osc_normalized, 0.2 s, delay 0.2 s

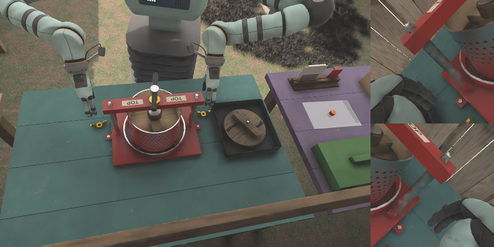R 492 -189 123, -1 4 -100, 96 27 0, 52, tips 13 7 104, 18 72 105, 4 72 105. L 399 180 109, 1 -5 -100, -98 -19 0, 53, tips 13 -7 105, 18 -72 106, 4 -72 106. Base. Camera 931 62 775, -52 6 -85, -5 99 10

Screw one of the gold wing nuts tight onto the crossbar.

[-0.008, 0.003, -0.068, -0.015, -0.003, 0.013, -0.29, 0.000, 0.000, 0.000, 0.000, 0.000, 0.000, 0.000, 0.000, 0.000, -0.005, -0.002, -0.047, 0.012, 0.001, -0.005, -0.31, 0.000, 0.000, 0.000, 0.000, 0.000, 0.000, 0.000, 0.000, 0.000, 0.000, 0.000, 0.000]
